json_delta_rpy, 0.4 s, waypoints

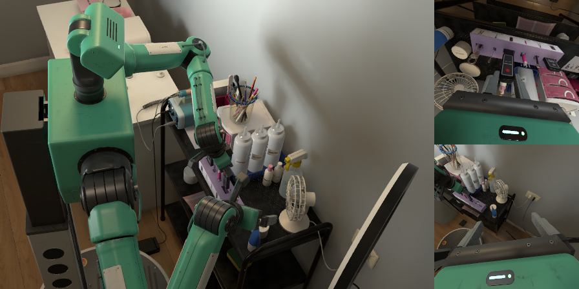R 420 -319 461, 60 43 -67, 73 -63 25, 110. L 471 69 171, 37 7 -92, -21 98 -2, 33. Base. Camera 90 -1035 1527, 20 66 -73, 97 -21 8

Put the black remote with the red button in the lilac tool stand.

{"right": {"position": {"x": -0.1, "y": 0.2, "z": 0.1}, "rotation": {"roll": 0.0, "pitch": -0.1, "yaw": 0.0}}, "left": {"position": {"x": 0.4, "y": -1.5, "z": -4.1}, "rotation": {"roll": 0.7, "pitch": 0.3, "yaw": -0.4}, "grip": 0.25}, "base": {"forward": -0.1, "left": 0.1, "turn_left": 0.0}}
